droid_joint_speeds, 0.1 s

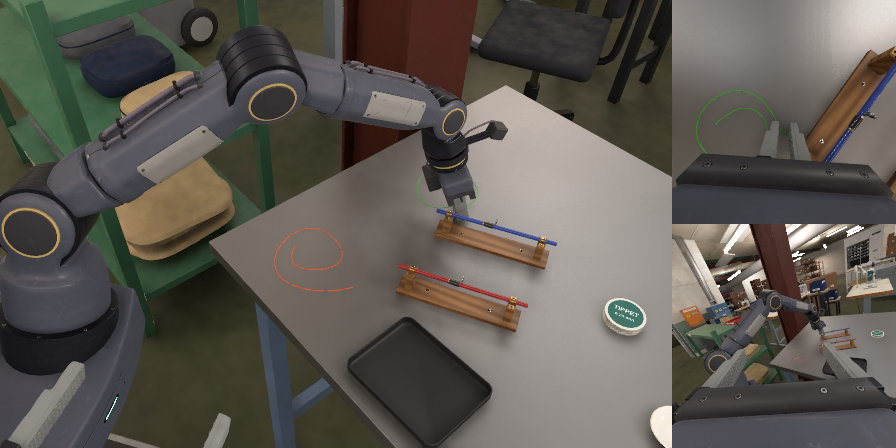R joints -8 10 -16 111 66 86 70, 378 -71 1158, -3 100 -9, 98 1 -20, 110. L joints 17 53 -37 58 23 46 -25, 580 568 835, 28 13 -95, 40 -92 -1, 14. Torso joints 475. Camera 582 -256 1595, -19 68 -71, 96 27 0

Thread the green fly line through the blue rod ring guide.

[0.00, 0.00, 0.00, 0.00, 0.00, 0.00, 0.00, 0.00, 0.10, 0.27, -0.14, -0.63, -0.06, 0.74, 0.50, 0.86, 0.000]
